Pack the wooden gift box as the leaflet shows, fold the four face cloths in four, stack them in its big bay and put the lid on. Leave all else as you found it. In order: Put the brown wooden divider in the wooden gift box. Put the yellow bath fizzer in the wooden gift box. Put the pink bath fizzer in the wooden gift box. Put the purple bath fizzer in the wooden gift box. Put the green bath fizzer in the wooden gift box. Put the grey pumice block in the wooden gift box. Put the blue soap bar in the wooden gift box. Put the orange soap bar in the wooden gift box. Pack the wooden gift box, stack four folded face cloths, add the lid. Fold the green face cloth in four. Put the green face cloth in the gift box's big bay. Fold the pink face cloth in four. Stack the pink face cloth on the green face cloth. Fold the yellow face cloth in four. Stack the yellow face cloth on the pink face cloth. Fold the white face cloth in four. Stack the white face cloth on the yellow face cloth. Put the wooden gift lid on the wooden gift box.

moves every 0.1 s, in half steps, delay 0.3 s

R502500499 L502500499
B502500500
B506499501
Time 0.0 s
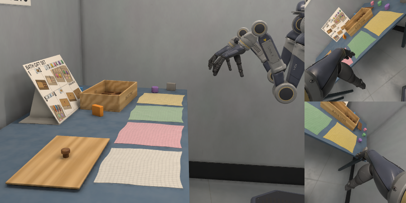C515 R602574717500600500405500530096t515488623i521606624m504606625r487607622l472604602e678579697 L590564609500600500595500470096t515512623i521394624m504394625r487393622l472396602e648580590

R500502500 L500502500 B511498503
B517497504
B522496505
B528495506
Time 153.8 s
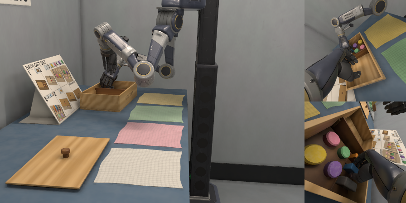C515 R435608717464593505483498401026t515525625i521566626m504566625r488566621l472563609e525582723 L450571655500600500491500400029t515475625i521432625m504431625r488431622l472428610e493563590

hold
hold
hold
hold
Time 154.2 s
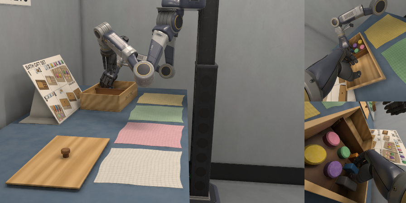C515 R435608717464593505483498401029t515523625i521567626m504568625r488567621l472564609e525582723 L450571655500600500491500400029t515475625i521432625m504431625r488431622l472428610e493563590

R502496500
R502490500
R502484500m500500501
R502476500t500501499i500501499r500501500l500504500
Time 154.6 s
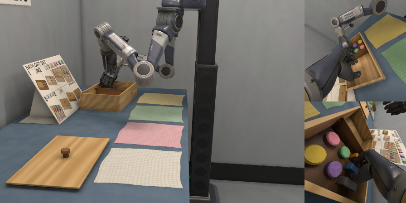C515 R436608717464593505483498401029t515523625i521567626m504569625r488567621l472564609e525582723 L450571655500600500491500400029t515475625i521432625m504431625r488431622l472428610e493563590

R504466501i500501500m500499500l500507500e484494481
R506458501498502500500t500501500r500502501e479494478
R508452508497508495500t500501500e476492480
R512448519496516493500e472490479
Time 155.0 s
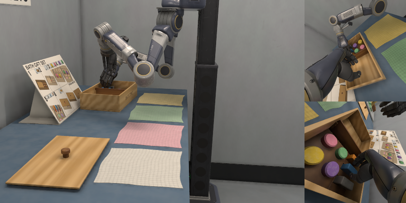C515 R436603717464593505483499401029t515524624i521567625m504569626r488567621l472566609e523581722 L450571655500600500491500400029t515475625i521432625m504431625r488431622l472428610e493563590

R513446530495524488500
R516448535493528486500
R517452537493528486500
R519458540493530486500
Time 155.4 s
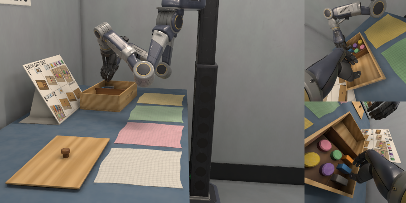C515 R438592720468595505475497403028t515525624i521568626m504568625r487569622l472571609e518579717 L450571655500600500491500400029t515475625i521432625m504431625r488431622l472428610e493563590

R520468542493530486500
R522476545493528486500
R521482547493528486500e489510543
R520484544495526488500e513528588
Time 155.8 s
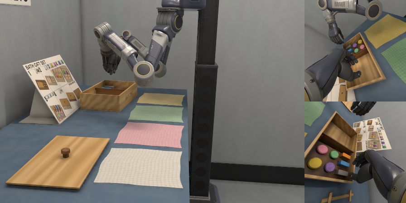C515 R442582729480598506453496412028t515525624i521568626m504568625r487569622l472571609e510576714 L450571655500600500491500400029t515475625i521432625m504431625r488431622l472428610e493563590

R521488538495522488500e523528597
R521490532492520490500e522518584
R519490530494520490500e521510571
R518490527496518491500e517506562
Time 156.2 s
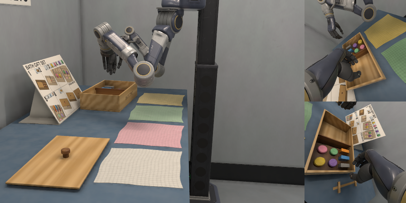C515 R446578739490599504436497423028t515525624i521568626m504568625r487569622l472571609e507578723 L450571655500600500491500400029t515475625i521432625m504431625r488431622l472428610e493563590

R514492526496516493500e515502553
R512498519497512495500e511502536
R506500508e505500514
hold
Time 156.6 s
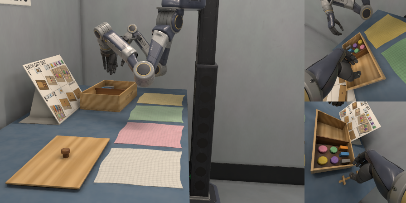C515 R450575745499600501424500435028t515525624i521568626m504568625r487569622l472571609e512581742 L450571655500600500491500400029t515475625i521432625m504431625r488431622l472428610e494563590

R502500499500500500500
R502502500
hold
hold
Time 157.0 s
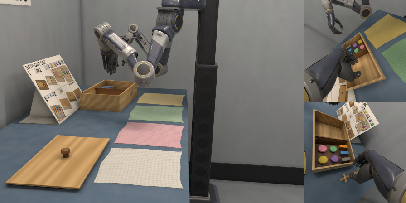C515 R451575746500600500423500436028t515525624i521568626m504568625r487569622l472571609e513581744 L450571655500600500491500400029t515475625i521432625m504431625r488431622l472428610e493563590

hold
B497499500
B488495500
B476491499
B465487498
B456483498
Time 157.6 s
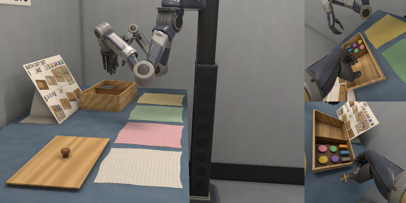C515 R451575746500600500423500436028t515525624i521568626m504568625r487569622l472571609e513581744 L450571655500600500491500400029t515475625i521432625m504431625r488431622l472428610e494563590

B449480498
B445478498
B442478498
B442478498
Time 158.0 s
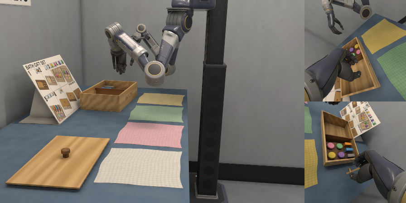C515 R466575751500600500423500437028t515525624i521568626m504568625r487569622l472571609e528581748 L465571659500600500490500400029t515475625i521432625m504431625r488431622l472428610e508563595

B445479497
B451481498
B458484498
B467487499
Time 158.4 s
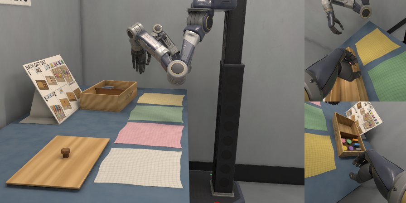C515 R493575760500600500422500437028t515525624i521568626m504568625r487569622l472571609e555581756 L491571668500600500490500401029t515475625i521432625m504431625r488431622l472428610e534563603

B478491499
B489496499
hold
hold
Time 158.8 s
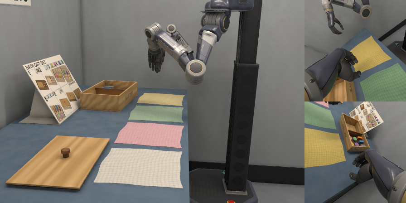C515 R513575766500600500422500438028t515525624i521568626m504568625r487569622l472571609e575581762 L511571674500600500489500401029t515475625i521432625m504431625r488431622l472428610e553563609

hold
hold
hold
hold
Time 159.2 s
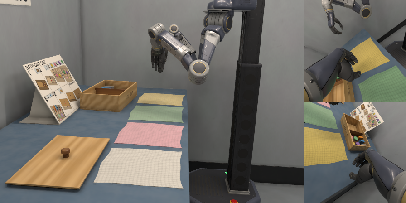C515 R515575766500600500422500438028t515525624i521568626m504568625r487569622l472571609e578581762 L513571675500600500489500401029t515475625i521432625m504431625r488431622l472428610e555563610

hold
R503506495500504500500t500494500i500506500m500506500r500506500l500506500 L502506500500492500500t500506500i500494500m500495500r500494500l500495500
R505512489500510500500t500486500i500514500m500514500r500512500l501514500 L501512502500484500500t500514500i500486500m500486500r500487500l500488500
R506518483500516500500t500485500i500515500m500515500r500513500l501514500 L503518505502478500500t500515500i500485500m500486500r500487500l500486500
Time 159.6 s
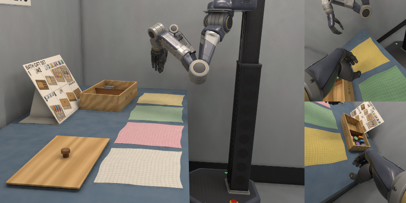C515 R516575767500600500422500438028t515525624i521568626m504568625r487569622l472571609e577581762 L513571675500600500489500401029t515475625i521432625m504431625r488431622l472428610e555563610

R505524479498520500500r500510500 L502524507502470500500m500490500r500490500
R506526477498520501500l500503500 L502526507500468498500
R508526477498520501500l500501500 L502526507500468498500
R507526479498522500500 L500526506500466500500
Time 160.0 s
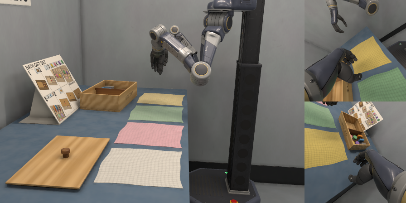C515 R516577764500600500417500444051t515514624i521580626m504580626r487579622l473583610e582582760 L513574675500600500500500400051t515486625i521420626m504419625r488420622l472417610e559566611

R505526479500522500500 L503526505500466500500
R506526477500520500500 L502526507500468500500
R508526477498520500500 L500526506500468500500e544524536
R506526477498520500500 L500526506500468500500e545522542
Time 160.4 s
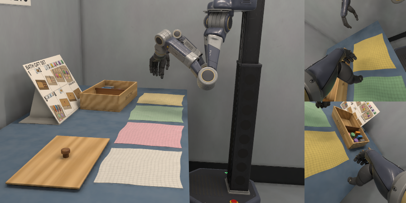C515 R517583759501600498409500458060t515509624i521584626m504584625r487584622l473587609e593583756 L513579677501600501525501403060t515491625i521416625m504416625r488415622l472413610e568572617

R506526477500522502500 L502526507500468498500e550524556
R506526477500522502500 L502526507500466498500e551524567
R506526477498520500500 L501526504500468500500e550518562
R505526479498520500500 L500524506500468500500e543506527
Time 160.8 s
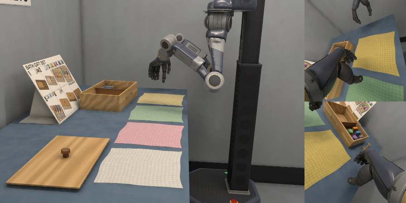C515 R518588754501600497404500472060t515509624i521584626m504584625r487584622l473587609e603583754 L513585678501600502548501412060t515491625i521416625m504416625r488415622l472413610e578578625

R505528479500520500500 L499522506500468500500e530494479
R506532475500520500500 L501524504500468500500e520484445
R507538473498520500500 L502528507502468500500e514480437
R506542475498522501500 L501530511502468499500e506482446
